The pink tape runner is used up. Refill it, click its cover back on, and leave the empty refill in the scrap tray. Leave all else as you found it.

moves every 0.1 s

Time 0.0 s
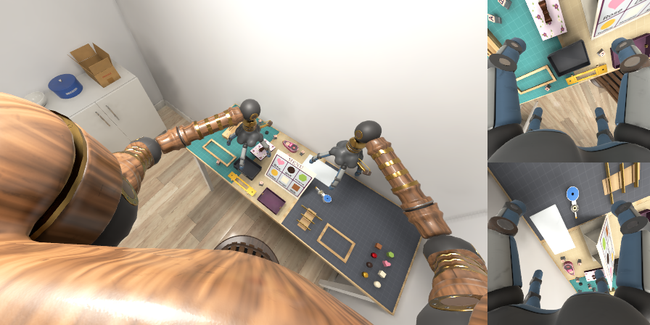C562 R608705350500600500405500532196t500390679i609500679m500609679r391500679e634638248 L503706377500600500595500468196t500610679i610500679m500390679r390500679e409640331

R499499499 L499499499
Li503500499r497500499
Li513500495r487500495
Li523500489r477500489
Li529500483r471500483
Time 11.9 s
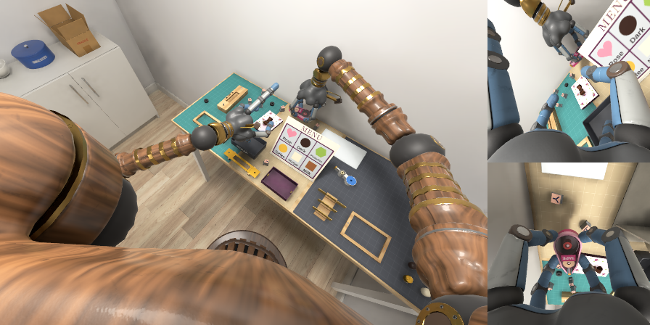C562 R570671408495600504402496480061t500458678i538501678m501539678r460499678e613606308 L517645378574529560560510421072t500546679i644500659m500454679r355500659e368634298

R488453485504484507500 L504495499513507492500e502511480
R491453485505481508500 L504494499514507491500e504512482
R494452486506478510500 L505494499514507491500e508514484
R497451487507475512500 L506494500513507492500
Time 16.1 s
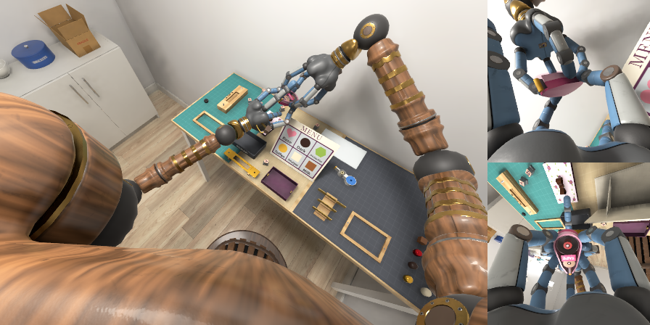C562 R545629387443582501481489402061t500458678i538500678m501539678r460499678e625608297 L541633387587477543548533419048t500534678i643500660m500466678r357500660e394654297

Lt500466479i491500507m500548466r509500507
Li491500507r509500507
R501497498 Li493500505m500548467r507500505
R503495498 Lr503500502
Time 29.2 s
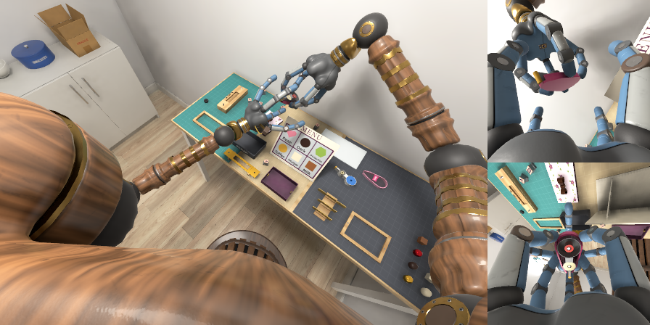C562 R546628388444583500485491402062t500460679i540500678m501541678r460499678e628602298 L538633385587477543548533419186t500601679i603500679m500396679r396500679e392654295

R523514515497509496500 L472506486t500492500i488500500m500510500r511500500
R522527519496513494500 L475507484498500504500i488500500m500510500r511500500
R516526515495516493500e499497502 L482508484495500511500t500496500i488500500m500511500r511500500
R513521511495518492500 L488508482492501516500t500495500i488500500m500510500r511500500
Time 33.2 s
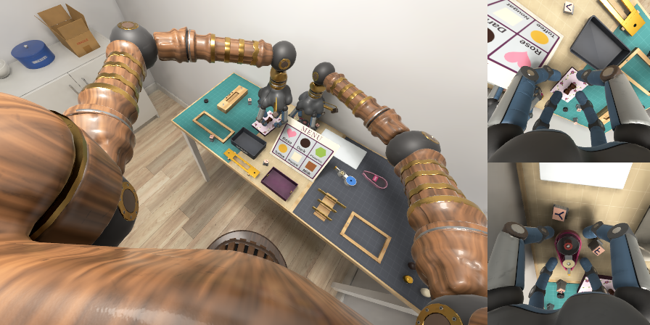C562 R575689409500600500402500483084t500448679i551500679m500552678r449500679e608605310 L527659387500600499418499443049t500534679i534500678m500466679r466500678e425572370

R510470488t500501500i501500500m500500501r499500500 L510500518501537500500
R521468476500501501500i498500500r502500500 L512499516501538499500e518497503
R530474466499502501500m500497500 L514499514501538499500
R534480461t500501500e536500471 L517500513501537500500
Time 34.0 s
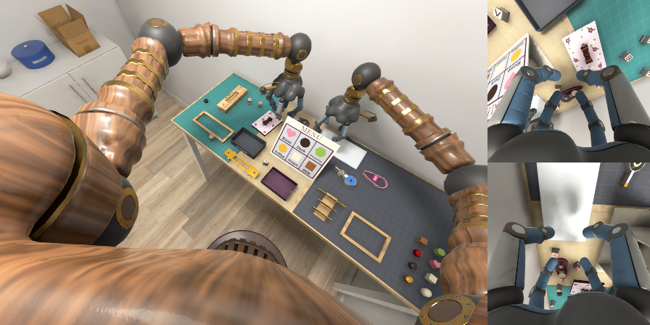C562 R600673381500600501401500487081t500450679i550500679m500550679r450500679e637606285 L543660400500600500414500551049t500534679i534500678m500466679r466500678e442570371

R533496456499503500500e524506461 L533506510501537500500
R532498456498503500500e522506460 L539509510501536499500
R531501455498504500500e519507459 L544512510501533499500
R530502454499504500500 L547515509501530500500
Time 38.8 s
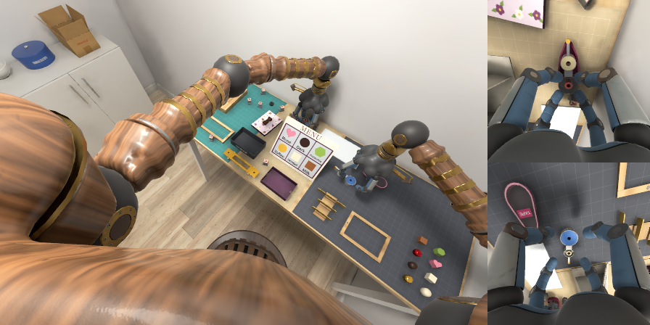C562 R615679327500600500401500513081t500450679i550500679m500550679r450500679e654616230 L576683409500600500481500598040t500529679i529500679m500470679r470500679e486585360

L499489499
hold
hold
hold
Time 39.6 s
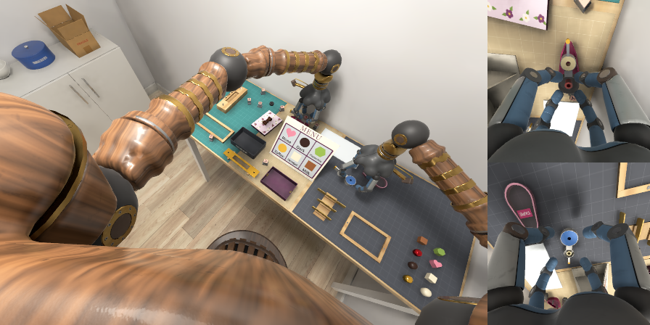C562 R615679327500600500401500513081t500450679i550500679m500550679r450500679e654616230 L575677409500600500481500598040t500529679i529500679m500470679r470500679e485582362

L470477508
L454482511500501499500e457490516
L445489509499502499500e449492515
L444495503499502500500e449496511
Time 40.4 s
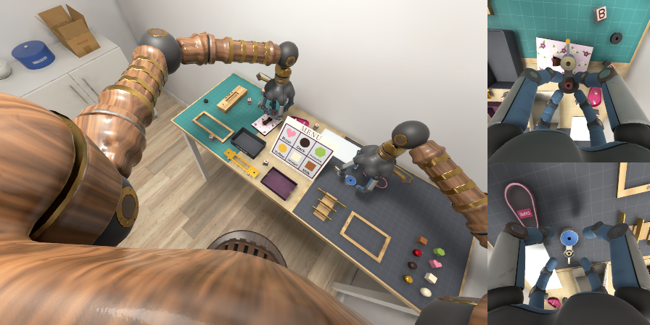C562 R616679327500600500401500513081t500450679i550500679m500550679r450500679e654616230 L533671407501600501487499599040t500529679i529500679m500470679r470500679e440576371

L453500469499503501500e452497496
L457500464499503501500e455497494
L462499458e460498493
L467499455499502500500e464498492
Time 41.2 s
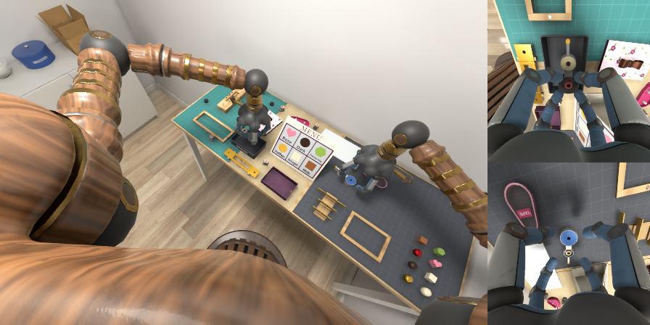C562 R616679327500600500401500513081t500450679i550500679m500550679r450500679e655616231 L507673376500600501492499600040t500529679i529500679m500470679r470500679e407574366

L498513492
hold
hold
hold
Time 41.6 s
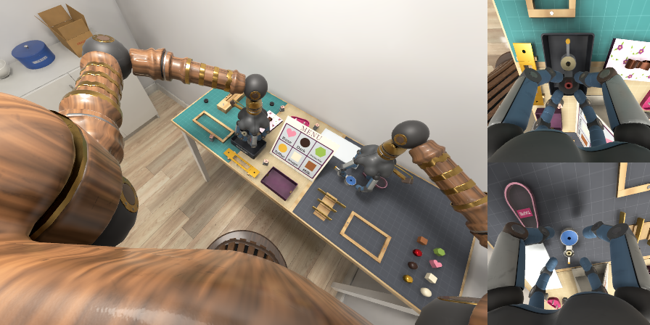C562 R616679327500600500401500513081t500450679i550500679m500550679r450500679e654616230 L506676373500600500492500600040t500529679i529500679m500470679r470500679e406576365

hold
L499499499
hold
L500500499
hold
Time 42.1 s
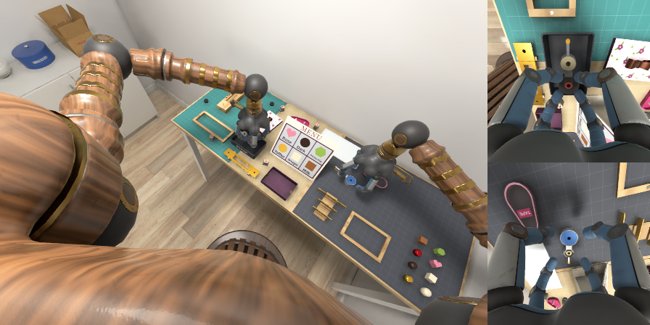C562 R616679327500600500401500513081t500450679i550500679m500550679r450500679e654616230 L507676373500600500492500600040t500529679i529500679m500470679r470500679e407576365

hold
hold
L498508499500501500500
L498516500
L498518500
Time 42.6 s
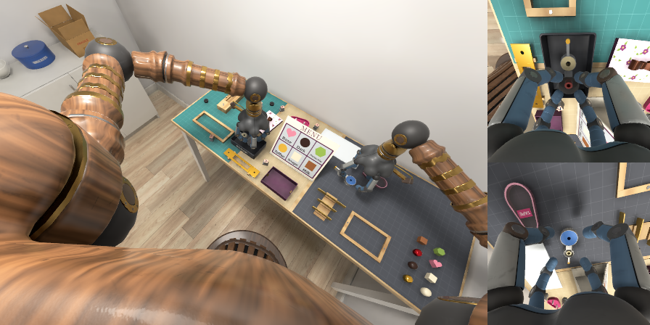C562 R616679327500600500401500513081t500450679i550500679m500550679r450500679e654616230 L506680374500600500493500600040t500529679i529500679m500470679r470500679e407579365

L498517499e505508500
L499516499
L499513499
L499508499
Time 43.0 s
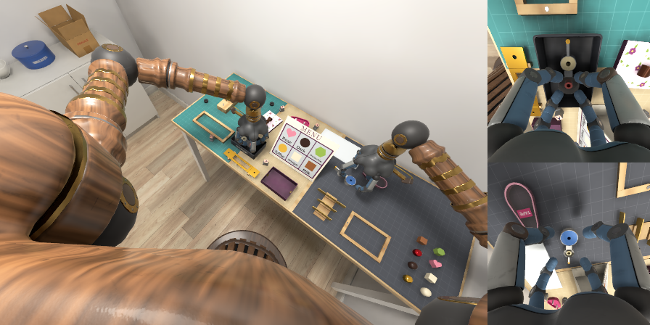C562 R616679327500600500401500513081t500450679i550500679m500550679r450500679e654616230 L506687374500600500493500600040t500529679i529500679m500470679r470500679e408582365

hold
hold
hold
Rt500505500i495500500m500494500r506500500 Lt500499499i498500499m500502499r502500499
Rt500510500i489500500m500489500r511500500 Lt500501500i499500500m500501500r501500500
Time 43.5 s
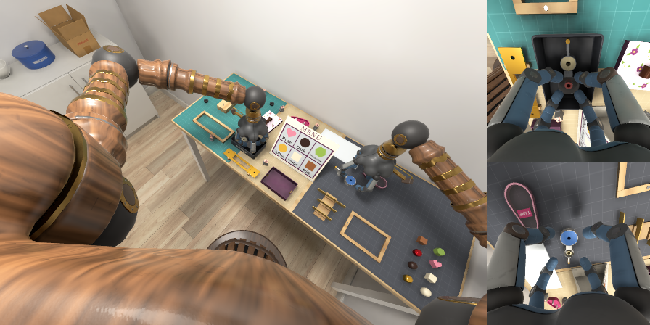C562 R616679327500600500401500513079t500451679i549500679m500549679r451500679e654616230 L506688374500600500493500600040t500529679i529500679m500470679r470500679e408583365

Rt500511500i488500500m500488500r512500500 Li501500500m500499500r499500500
Rt500502500i496500499m500496499r504500499 Lt500502500i502500500m500498500r498500500
Rt500507497i490500496m500489496r511500496 Lt500502500i503500500m500497500r497500500
Rt500503500i497500500m500498500r502500500 Lt500503500i504500500m500497500r497500500
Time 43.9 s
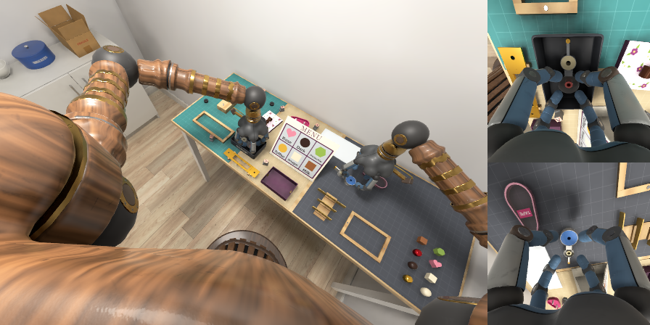C562 R616679327500600500401500513056t500461677i537500677m500537677r464500677e654616230 L506688374500600500493500600045t500531679i532500679m500467680r468500679e408583365

Rt500505499i493500498m500493498r507500498 Lt500503500
Rt500508498i488500496m500488496r512500496 Lm500497500r498500500
Rt500498501i503500501m500502501r498500501
Rt500502500i497500500m500497500r503500500 Lm501497500r498501500
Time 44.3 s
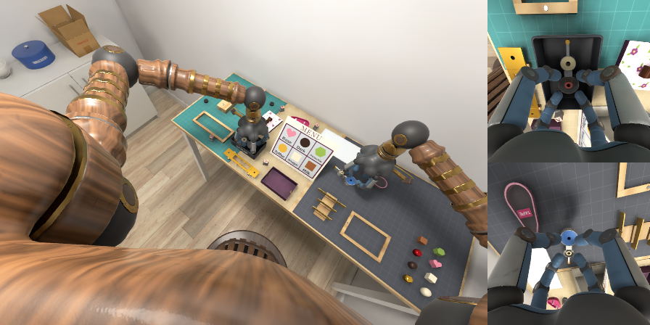C562 R616679327500600500401500513042t500467676i529500675m500529675r471500675e654616230 L506688374500600500493500600048t500534679i534500679m499466679r467499679e408583365

R499503499500501500500t500496503i508500504m500508504r492500504 Lr497501500
R499511498t500498501
R499517498501501499500 Lm502497500
R499517499 Lr497502501
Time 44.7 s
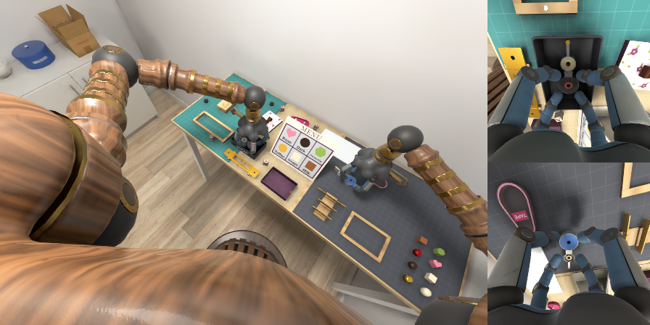C562 R616685327500600500401500514054t500463679i537500679m500536679r464500679e653618229 L506688374500600500493500600049t500534679i534500679m499466678r466499678e408583365

R499515499
R499514499 Lm502496501r497502501
R499510499 Lr497503501
Lm503496502r496503501
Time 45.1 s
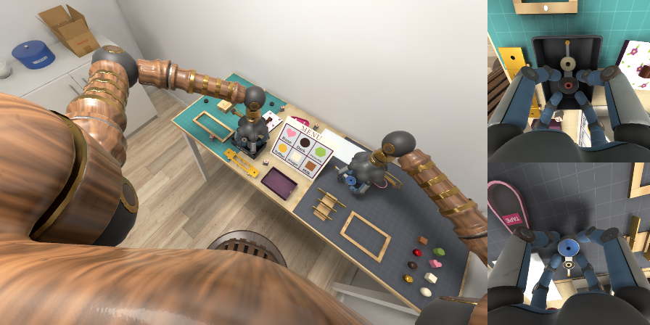C562 R616690327500600500401500514054t500463679i537500679m500537679r463500679e652621229 L506688374500600500493500600049t500534679i534500679m499466678r466499678e408583365

hold
hold
Lr496504501
hold
R500499499 Lm504496501r496504502
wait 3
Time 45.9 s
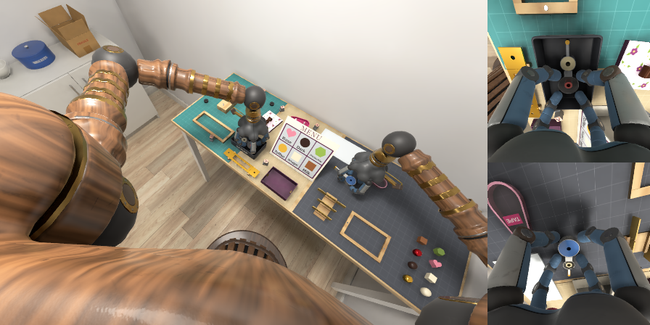C562 R616690327500600500401500514054t500463679i537500679m500537679r463500679e652621228 L506688374500600500493500600049t500534679i534500679m499465679r466499679e408583365

Rt500505500i495500500m500494500r505500500 L499490499r495504501
L500479500
Ri495500500r506500500 L503470504m500499500r499500500
Rt500505500i495500500m500494500r506500500 L505466507m498503499r503498499
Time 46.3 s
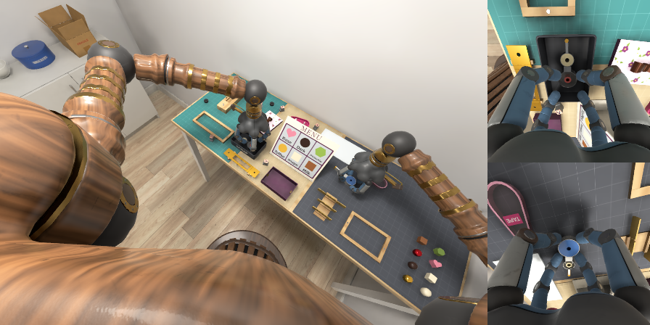C562 R616690327500600500401500514046t500467679i533500679m500532679r467500679e652621228 L507682374500600500493500600053t500534679i534500679m503462680r462503680e408579365

Ri495500500m500494500r506500500 L507470508r504497499e507482505
Rt500505500i495500500m500494500r506500500 L506479507m498503499
Rt500502499i497500498m500496498r504500498 L503489504
Rt500505497i491500496m500490495r509500495 L500496501
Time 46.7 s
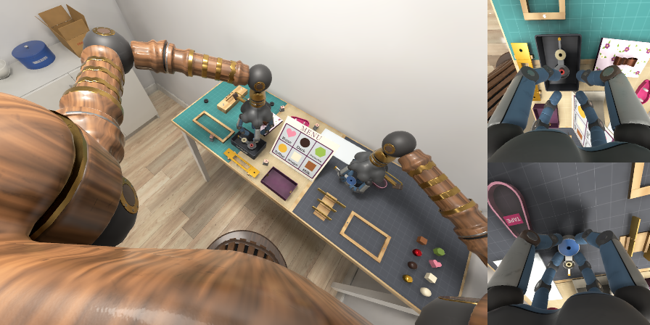C562 R616690327500600500401500514040t500470680i531500680m500529680r471500680e652621228 L509671377500600500493500600050t500534679i534500679m500465679r465500679e409573367

Rt500509495i486500493m500485492r514500492
R499497500t500510495i485501493m500484492r516500492
R500487500r515500493
R502476502500499500500
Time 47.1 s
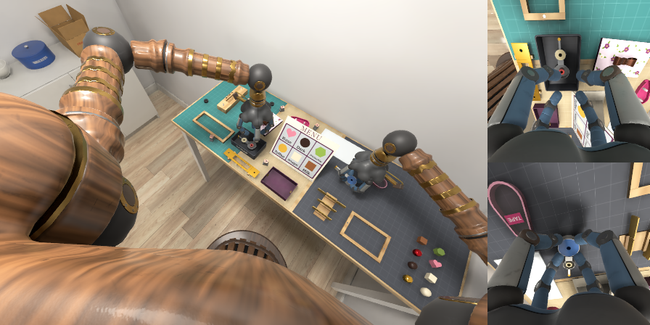C562 R616688327500600500401500514038t500470678i530500679m500528679r472500679e652620229 L509670378500600500493500600050t500534679i534500679m500465679r465500679e409573367

R510469511
R517467523500498500500
R515471536500496500500
R506478544500495500500
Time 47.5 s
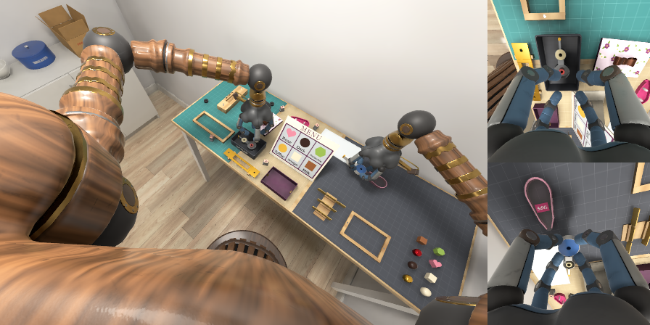C562 R622675337500600500401500510038t500470678i530500679m500528679r472500679e655612238 L509670378500600500493500600050t500534679i534500679m500465679r465500679e409573367

R494486547500494500500e497483550
R484491546500493500500
R476495544501493499500 L499499499
R470498542501493499500
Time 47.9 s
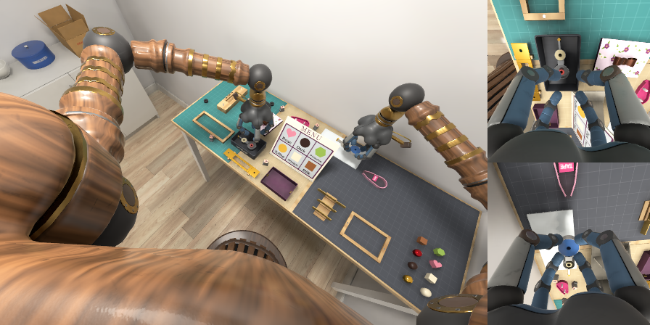C562 R618671354500600499400500502038t500470678i530500679m500528679r472500679e652606259 L509670377500600500493500600050t500534679i534500679m500465679r466500679e409573366

R467500540501493500500
R466501539501493500500
R466503538501494500500e476493545
R465504538502495500500e474493543
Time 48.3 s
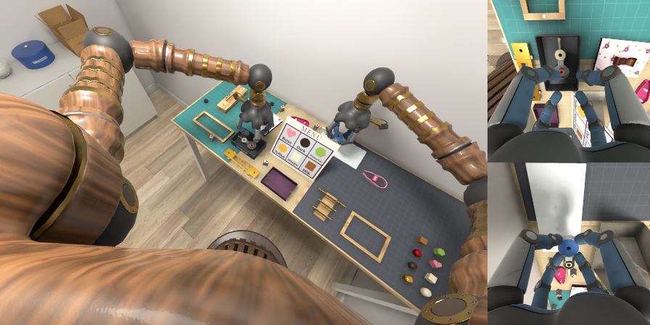C562 R602671375500600499400499490038t500470678i530500679m500528679r472500679e643604279 L509670377500600500493500600050t500534679i534500679m500465679r466500679e409573366

R465504538502496499500e471495541
R466504538501496499500e467495542
R467505539501496500500e464494541
R468507539501497500500
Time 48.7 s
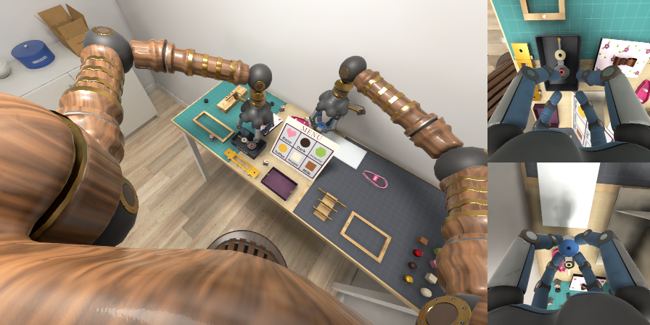C562 R588673392500600499401500484038t500470678i530500679m500528679r472500679e630601297 L510670377500600500493500600050t500534679i534500679m500465679r466500679e409572366

R471510539502498500500
R475514536502498500500
R485519523
R494520509
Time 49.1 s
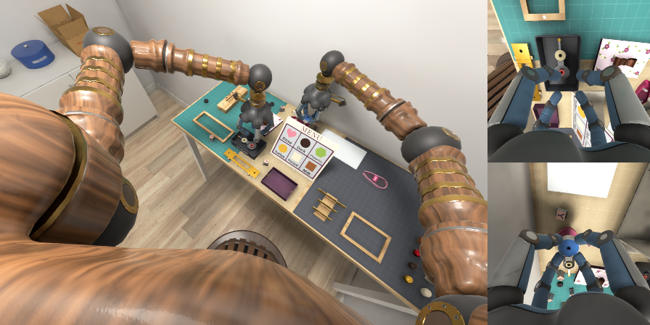C562 R577680407500600499402499481038t500470678i530500679m500528679r472500679e614600309 L510670377500600500493500600050t500534679i534500679m500465679r466500679e410573366

R500513501
hold
R502500498
hold
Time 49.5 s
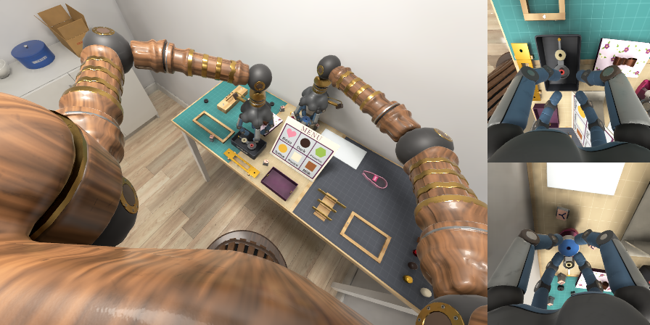C562 R577683408500600500402500481038t500470678i530500679m500528679r472500679e613602310 L509670377500600500493500600050t500534679i534500679m500465679r466500679e409573366

hold
R500499499i485500493r514500494
hold
L501499499
hold
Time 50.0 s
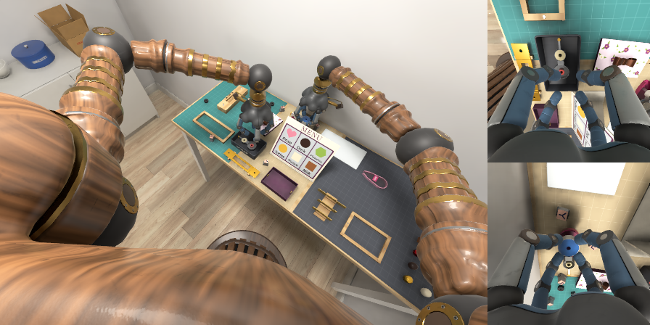C562 R577683408500600500402500481038t500470678i529499678m500528679r472500679e613602309 L510670377500600500493500600050t500534679i534500679m500465679r466500679e409573366

hold
hold
R500502498
R500506498
R500508498
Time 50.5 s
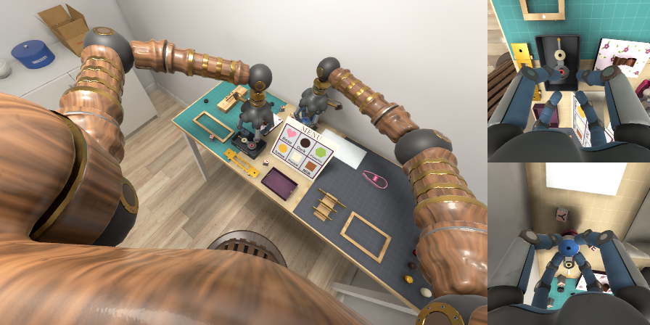C562 R577685408500600500402500481038t500470678i529499678m500528679r472500679e612603309 L510670377500600500493500600050t500534679i534500679m500465679r466500679e410573366

R500508498
R500507498
R500507499
R500504499
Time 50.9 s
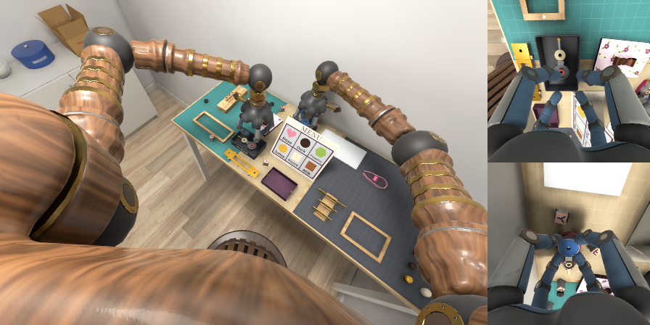C562 R577689408500600500402500481038t500470678i529499678m500528679r472500679e611604309 L510670377500600500493500600050t500534679i534500679m500465679r466500679e410573366

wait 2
Rt500507497i489500495m500489495r511500495
Rt500502499i496500499m500496499r504500499
Rt500499500i501500500m500501500r499500500
Rt500499500i501500500r499500500
Rt500498500i502500500m500502500r498500500
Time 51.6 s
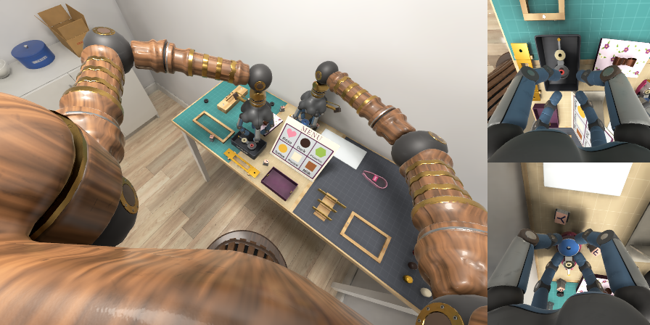C562 R577689408500600501402500481041t500468679i531499679m500529679r470500679e611604309 L510670377500600500493500600050t500534679i534500679m500465679r466500679e410573366

Rt500498500i502500500m500503500r498500500
Rt500494500i506500500m500508500r492500500
Rt500489500i511500500m500516500r485500500
Rt500485500i515501500m500523499r478500499
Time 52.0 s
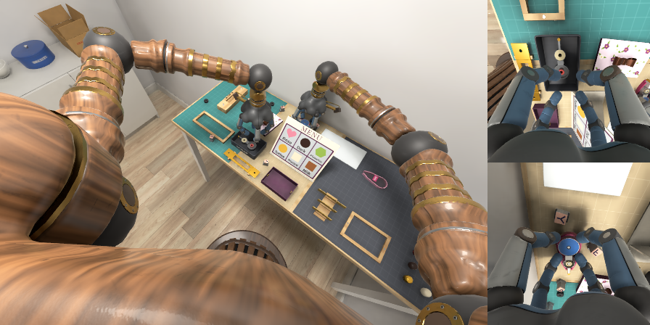C562 R577689408500600500402500481053t500462679i536499679m500535678r464500679e611604309 L510670377500600500493500600050t500534679i534500679m500465679r466500679e410573366

Rt500488500i513501500m500524499r477500499
Rm500515500r487500500
Rm500502501r498500501
R500497498i502500500m500495501r505500501e497496505
